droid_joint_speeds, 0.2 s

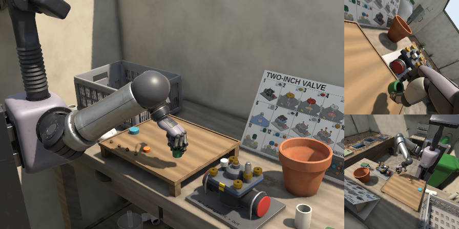R joints 135 39 48 127 90 93 -35, 411 -167 117, 0 0 -100, 34 -94 0, 16, tips 13 20 104, 13 58 105, 5 38 53, -8 35 47. Torso joints 773. Base. Camera -179 -1133 768, 47 78 -42, 85 -53 -4

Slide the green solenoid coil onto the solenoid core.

[0.41, 0.13, 0.18, -0.17, 0.35, 0.29, -0.48, 0.99, 0.000, 0.000, 0.000, 0.000, 0.000, 0.000, 0.000, 0.000, 0.000, 0.000, 0.000, 0.000, 0.000, 0.000, 0.000, 0.00]
